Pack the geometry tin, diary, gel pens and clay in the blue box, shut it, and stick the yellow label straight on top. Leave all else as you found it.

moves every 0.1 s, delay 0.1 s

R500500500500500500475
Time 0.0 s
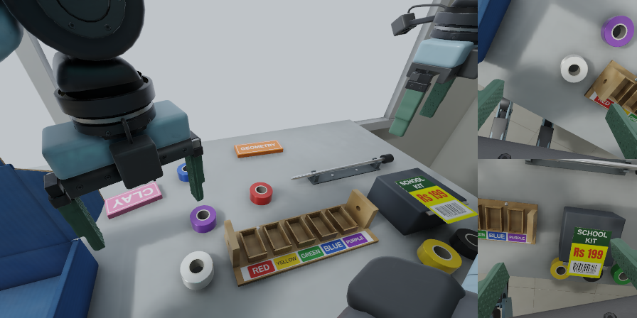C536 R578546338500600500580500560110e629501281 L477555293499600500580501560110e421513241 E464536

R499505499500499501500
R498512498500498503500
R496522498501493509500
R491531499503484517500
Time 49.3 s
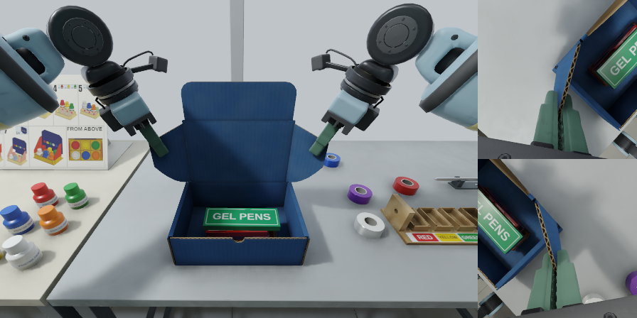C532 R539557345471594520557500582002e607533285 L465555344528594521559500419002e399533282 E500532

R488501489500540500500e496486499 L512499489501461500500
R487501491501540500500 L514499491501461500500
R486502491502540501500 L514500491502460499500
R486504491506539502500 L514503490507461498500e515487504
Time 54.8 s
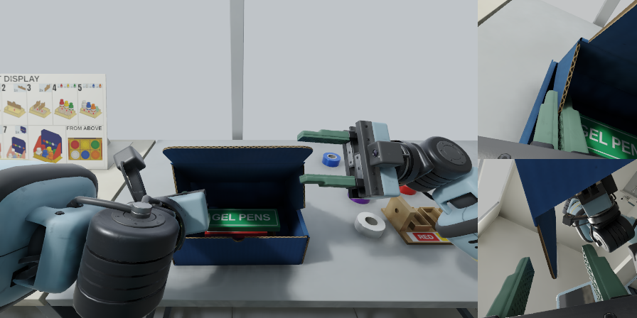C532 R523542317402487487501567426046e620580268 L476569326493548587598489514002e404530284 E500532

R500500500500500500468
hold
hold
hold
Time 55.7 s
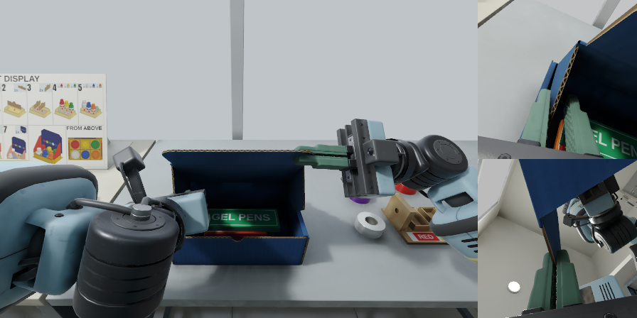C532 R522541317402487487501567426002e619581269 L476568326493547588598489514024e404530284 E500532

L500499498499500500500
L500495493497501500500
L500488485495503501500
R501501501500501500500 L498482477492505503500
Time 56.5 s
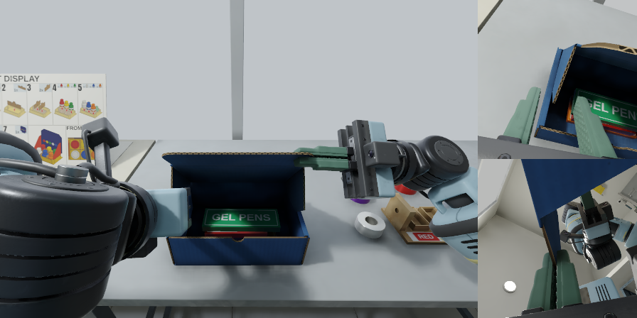C532 R522542316402488486501571430002e618583269 L473560313497563578600500504044e397522277 E500532

R500519490534500500500 L490498476470522518500
R500522490537500499500 L495496480470526516500
R500523491538500499500 L499493486471529514500
R500523493539500499500 L503490491473531512500
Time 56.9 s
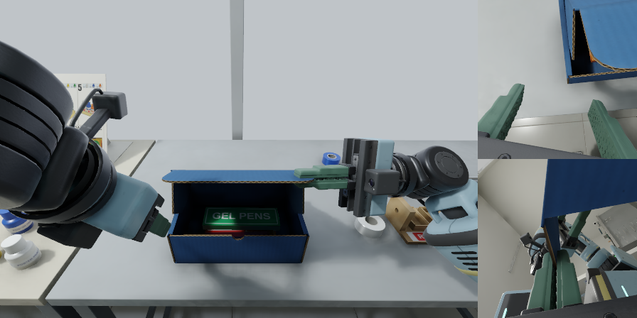C532 R522549312402494482500595469002e616589266 L468559302498589546592519467070e392519272 E500532

R500524495539500499500e497510494 L510487497476534509500
R500524497538500499500 L516484505479536506500
R500524499537500499500 L523483513483537504500
R500523502537500499500 L532485520489537502500e541494518
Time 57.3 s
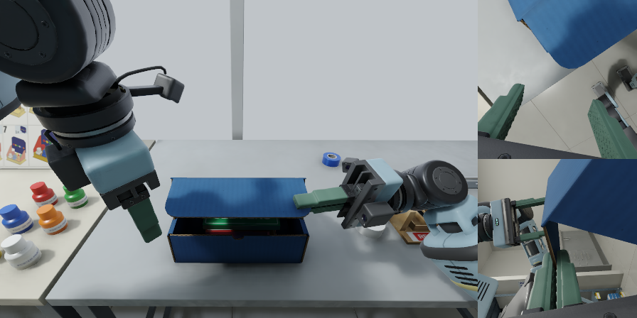C532 R522559309402504482499597526002e614595263 L472552301499599511560509421070e400519277 E500532

R500519504533500499500 L540489524495534500500e544486513
R500513504524500499500 L543494526501528500500e546490512
R500507503514500499500 L542500526506521500500e543497511
R500504501506500499500 L540505524510513500500e536498507
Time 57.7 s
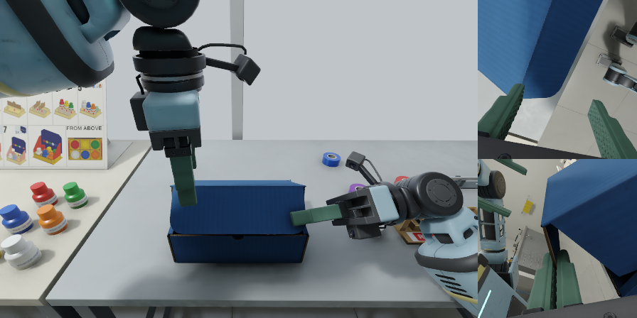C532 R522567310402511486498574567002e612599261 L488547311499600500514501401070e419515285 E500532

L532509519511506499500
L519515512509502499500
L508521506505500500500
L503525502
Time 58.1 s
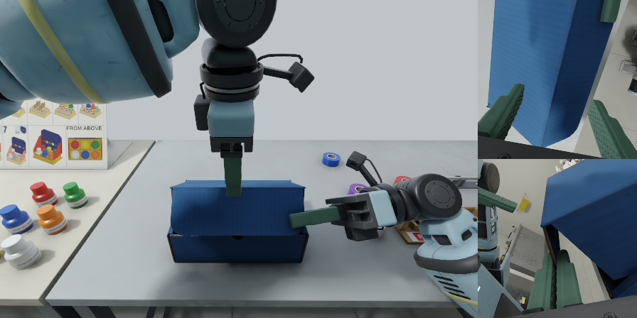C532 R522568311402512486499571570002e611600261 L502551319500599513501513401070e430516287 E500532

L501525500
L499519500
L499512500
L500505500
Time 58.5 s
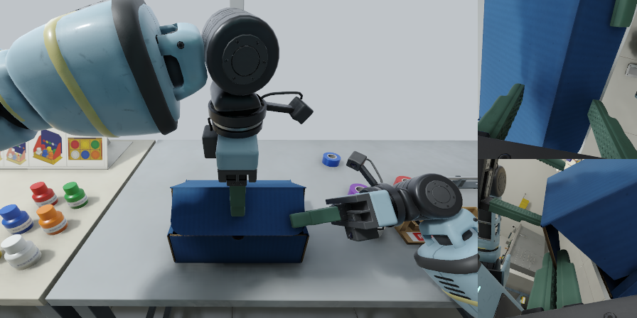C532 R522568310402512486499571570002e611599261 L502561319500599514501515401070e429521289 E500532

hold
hold
hold
R500500500501500499516
hold
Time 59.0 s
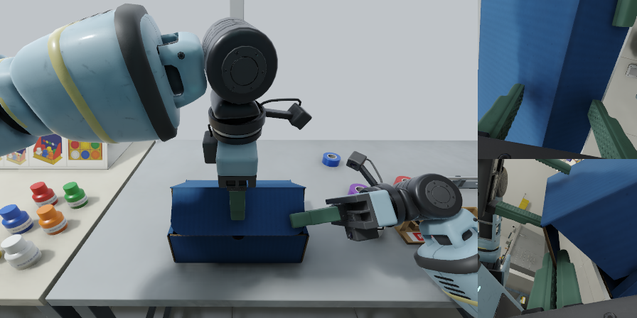C532 R522568310402512486499571570002e611599261 L502563319500599515501515401070e429522289 E500532

hold
hold
R503500500
R511498500
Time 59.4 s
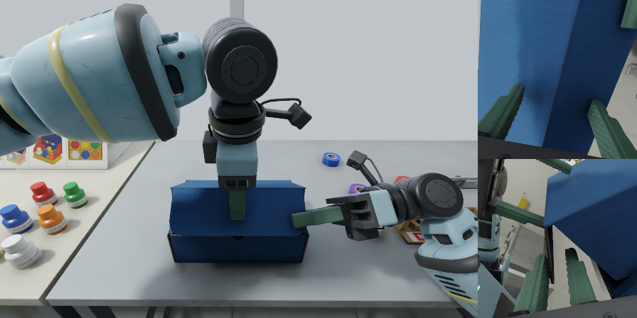C532 R522568310402512486499571571019e612599261 L502563319500599515501515401070e429522289 E500532

R520496501
R529494501499500500500
R530494507497501496489
R524496520493503489500
